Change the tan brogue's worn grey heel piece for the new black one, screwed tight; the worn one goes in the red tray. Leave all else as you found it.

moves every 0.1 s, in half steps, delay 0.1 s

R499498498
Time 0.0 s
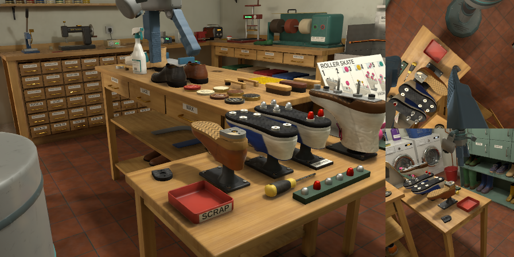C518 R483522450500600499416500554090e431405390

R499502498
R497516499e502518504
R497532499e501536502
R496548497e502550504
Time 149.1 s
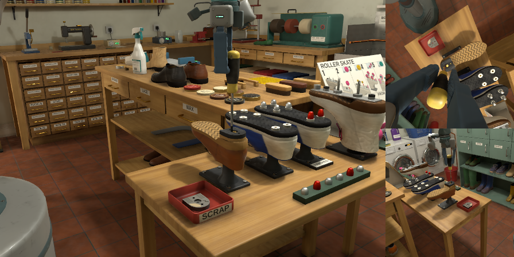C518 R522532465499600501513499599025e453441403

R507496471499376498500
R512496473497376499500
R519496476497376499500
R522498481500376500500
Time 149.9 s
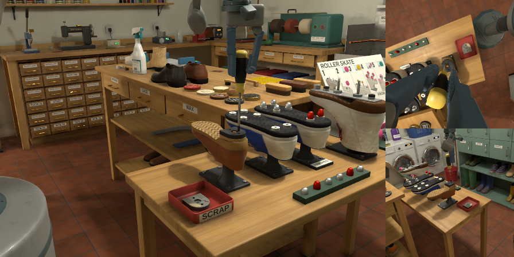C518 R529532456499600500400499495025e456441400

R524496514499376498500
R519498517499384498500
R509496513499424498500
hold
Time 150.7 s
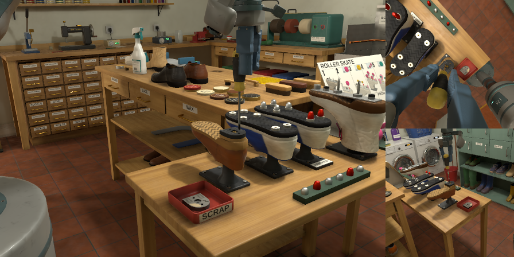C518 R535532459500600499449500414025e461445403

hold
hold
hold
R498500508
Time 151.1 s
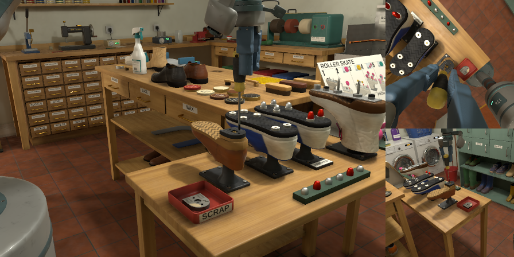C518 R535533459500600499450499414025e461446403

R499502514500504500500
R496504509500526500500
R492502498500552500500
R490502490502566499500
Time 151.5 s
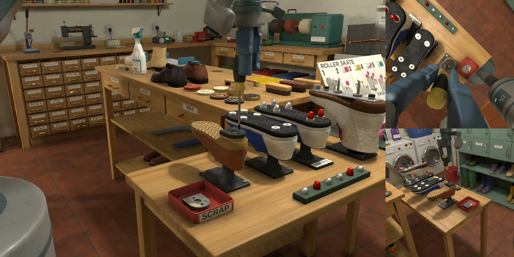C518 R535533461499600498440498420025e461447404

R489502488502570499500
R488500486502570499500
R489500488499570498500
R487500489499568498500
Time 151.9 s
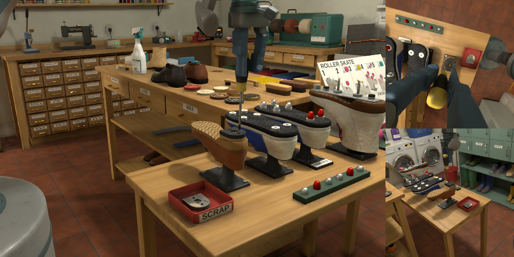C518 R533533459499600500410499457025e460445403

R486500492497568499500
R485500493497568499500
R483500493500568500500
R484500495500568500500
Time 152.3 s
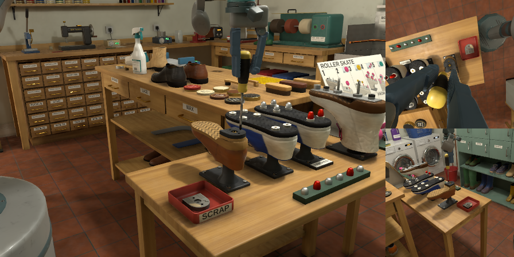C518 R530533458499600500400499503025e458443401

R482500496498568501500
R482500501498568501500
R482500501498568501500
R483500502498568501500
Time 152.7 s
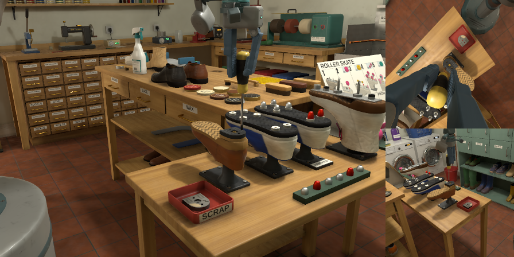C518 R527533458499600501413499549025e456441400

R484498504498568501500
R487498505497568499500
R486498508499568498500
R488498511500568500500
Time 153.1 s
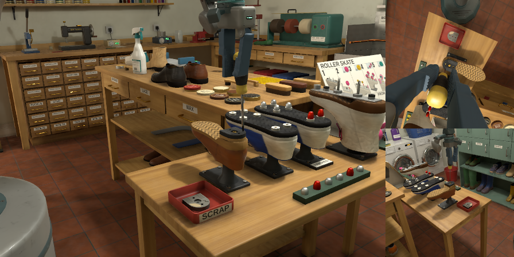C518 R525533459499600500445500584025e454440401

R488498511501568502500
R491498512501568502500
R492498511500568500500
R493498513498568501500
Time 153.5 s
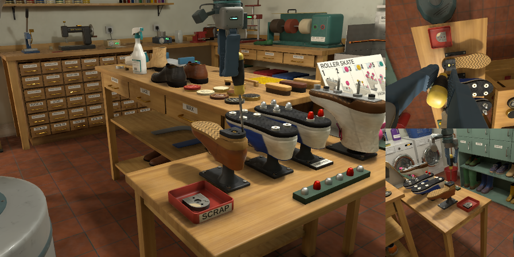C518 R523533461500600501490499600025e453440401

R496498514500568500500
R496498514501568502500
R498498513501568502500
R500498513500568500500
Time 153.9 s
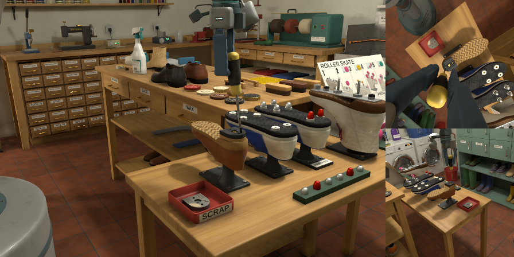C518 R523533464500600501537499593025e454441403

R500500513500568500500
R502500512501568502500
R504498511501568502500
R508498510501568502500
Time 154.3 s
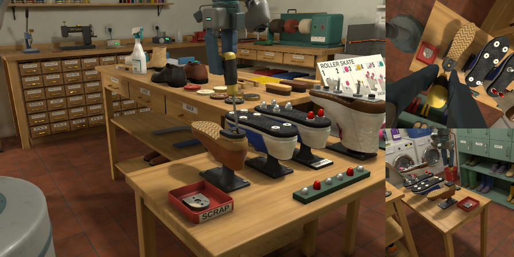C518 R524534467501600501576499565025e454442405

R507498508501568502500
R508498507501568502500
R508498507501568502500
R512500505501568502500
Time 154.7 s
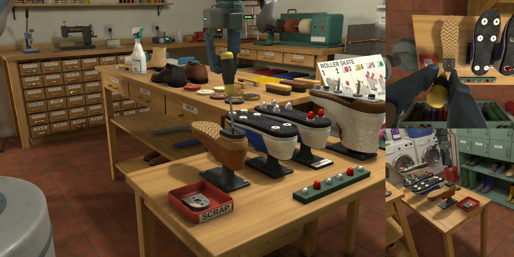C518 R526534469501600500597499523025e456444406

R511500503501568502500
R512498500503568501500
R511498499502568499500
R512498498500568500500
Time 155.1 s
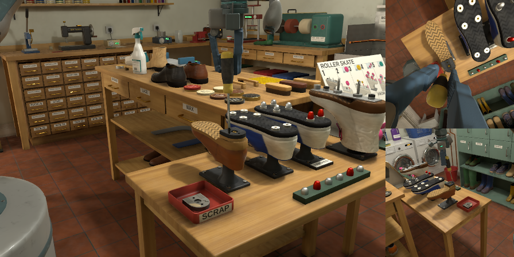C518 R529534470501600500597500475025e458447408

R512498500500564500500
R509498500500540500500
R500498500500516500500
hold
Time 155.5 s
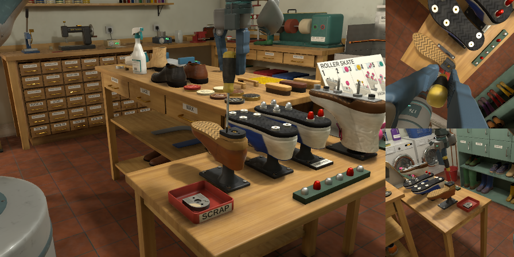C518 R532534469501600499582499443025e460448408

hold
R496496500503500501500
hold
hold
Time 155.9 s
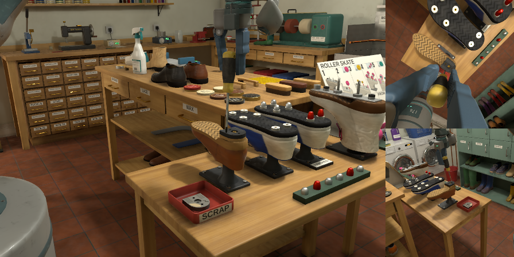C518 R531534470500600500582500442025e460448409

R499476498505498502500
R503460496514498504500
R512460493530496509500
R522478490545494512500
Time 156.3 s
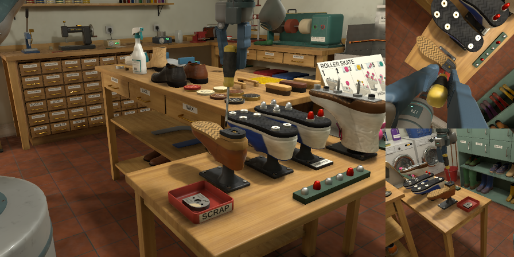C518 R532529470498600506582505443025e460447406

R534494488559492511500
R541502484564494508500
R548510479565496503500
R554516473566500496500
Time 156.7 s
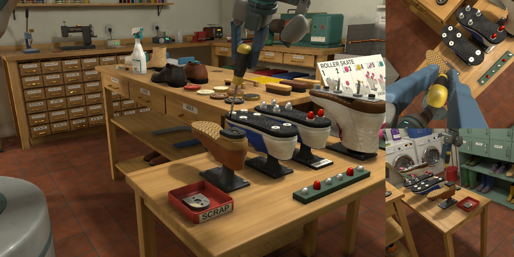C518 R540529467490589544583532454025e464445395

R555524468566504491500
R555530463564510488500
R554532461561516483500
R551532461558522477500
